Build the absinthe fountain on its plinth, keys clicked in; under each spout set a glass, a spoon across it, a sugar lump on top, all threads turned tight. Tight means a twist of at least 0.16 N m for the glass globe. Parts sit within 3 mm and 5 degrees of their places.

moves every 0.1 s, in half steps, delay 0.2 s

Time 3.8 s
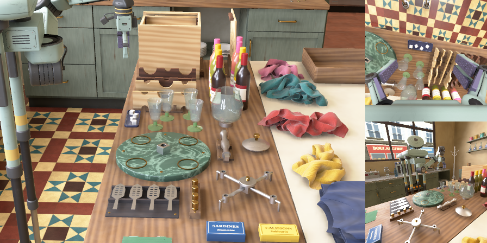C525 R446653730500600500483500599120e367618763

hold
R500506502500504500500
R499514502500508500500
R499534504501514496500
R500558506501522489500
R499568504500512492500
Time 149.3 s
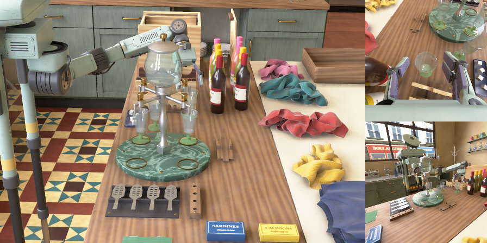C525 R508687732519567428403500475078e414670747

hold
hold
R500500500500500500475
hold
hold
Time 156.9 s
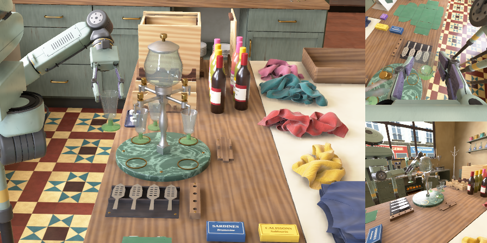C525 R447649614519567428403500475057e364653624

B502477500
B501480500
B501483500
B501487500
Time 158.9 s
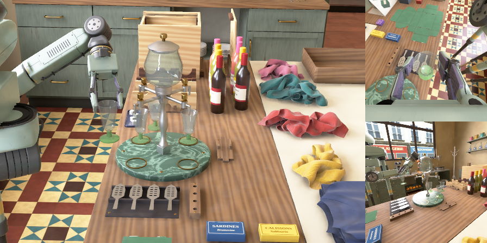C525 R448649598519567428403500475057e365653610

hold
hold
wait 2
R500498500e506510503
Re517526506
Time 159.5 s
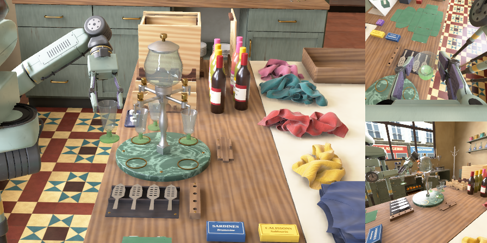C525 R448649598519567428403500475057e365653610

Re525536510
R503502500500498500500e518538505
R508512500500490500500e508540500
R517526501500478500500e495540494
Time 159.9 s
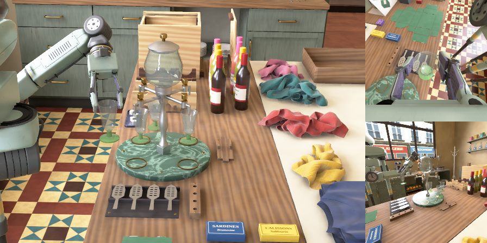C525 R448649598519567428403500474057e369659611

R530544503500464500500
R541556503500452500500e476568479
R549562504500442500500e493600474
R555562504499436499500e510620469
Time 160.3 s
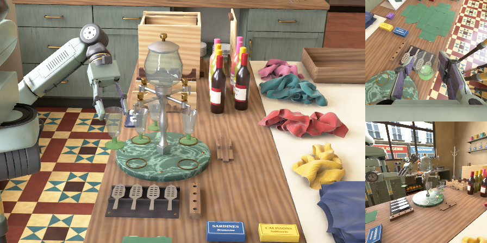C525 R454658598535567435412500452057e366670609

R556558503499436499500e514612465
R558550501499436499500e516596464
R561542502499436499500e524586464
R562534503499436496500e523570469
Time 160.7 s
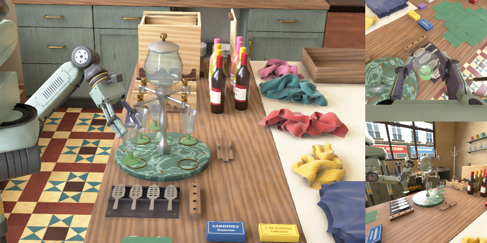C525 R466670599561566457443500418057e368693602

R565528503497436494500e515550475
R569518511499436493500e508520490
R577508525499436493500e515496508
R580502541500436494500
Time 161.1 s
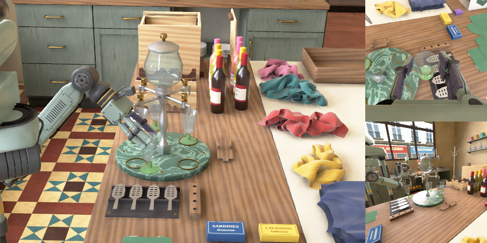C525 R480676600576564489486500401057e372703597

R575500550500436500500
R568500554500434503500
R558502552500434506500
R546506548500436506500
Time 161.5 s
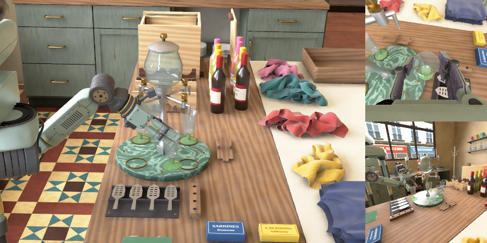C525 R496677610574563524532499405057e382697604

R538508542497436506500e582446537
R528510537498436504500e569418537
R522512534498434504500e560392540
R514512530498436504500e561386531
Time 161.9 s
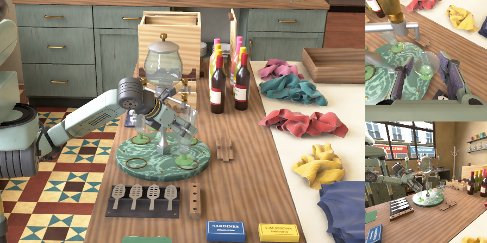C525 R504678618554566553571499429057e398685612

R509512525499442501500e560404519
R506510519500452500500e553424508
R504506513500464500500e542448502
R501502507499478501500e527470500
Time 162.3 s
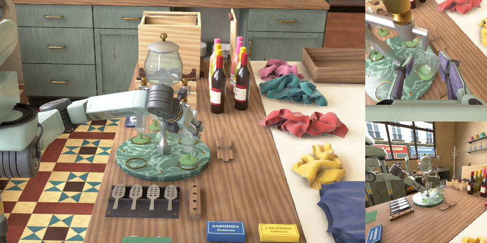C525 R507681624527567570593500464057e411665616

hold
hold
R500500500
hold
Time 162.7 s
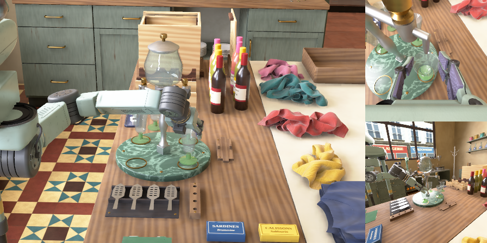C525 R507682625519567571596500474057e414661616

hold
hold
R499500499
R500502497
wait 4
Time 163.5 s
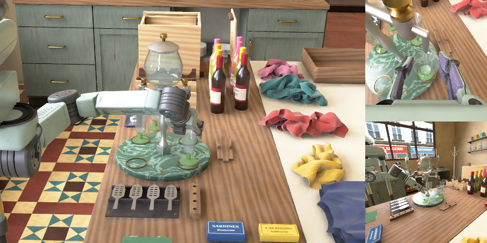C525 R507682625520567571596500474057e414661616

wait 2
R497504500501500499500e496492501
R497510500e491490502
R497514500e490488501
R500512500e496486501
R500508500e496490501
Re497496500
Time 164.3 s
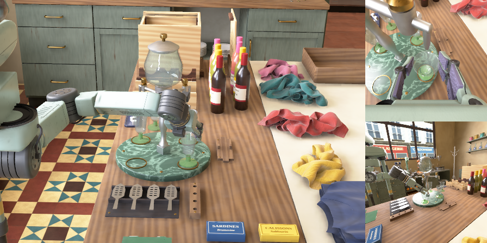C525 R506684625520567572596500474057e413659617

hold
hold
R500502500500500500517
hold
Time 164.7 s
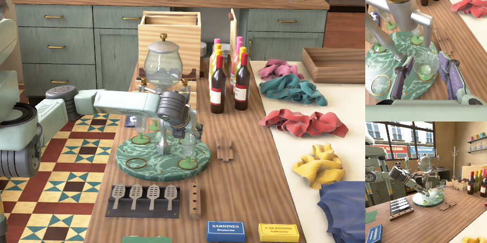C525 R507685625520567572596499474057e413658617

hold
hold
hold
hold
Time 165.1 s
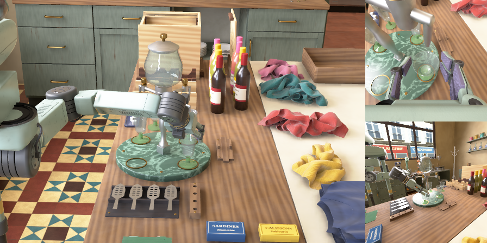C525 R507685625520567572596499474074e413658617

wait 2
R498490489e503476500
R493478477e499450501
R479458462e489414499
R464440454500502500500e475386493
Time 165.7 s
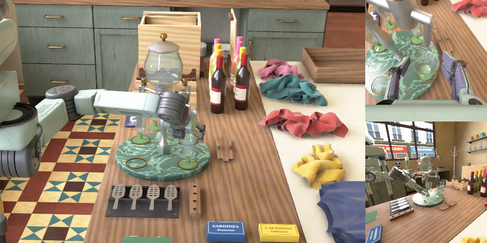C525 R506684623520567572596499474074e413653617

R446426455e454370485
R434428463e439378477
R454456479e460446488
R483484494e491518505
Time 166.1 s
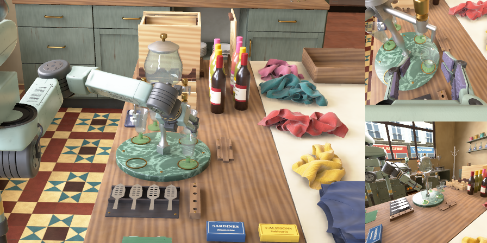C525 R498671614521566572596499472074e404629614

Re509558516
Re516566515
R500498500e516562512
R482484498500500500504e507558507
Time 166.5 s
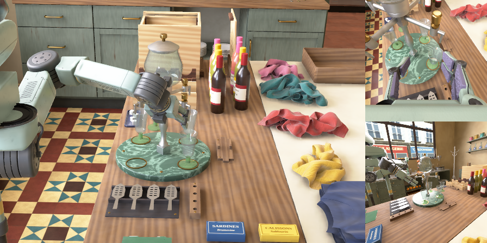C525 R494668613521567572596499472074e404637616

R448456496e467518503
R419434497500502500500e432486497
R409426507499504501500e411474491
R410434522497506503500e400490488
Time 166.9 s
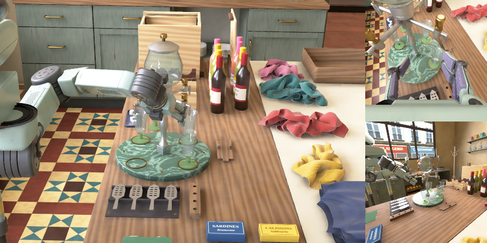C525 R487662612521567571596499472078e398642617

R412440537499508501500e393506483
R415446552499512501500
R422454565499514501500
R428462579499516501500e411546473
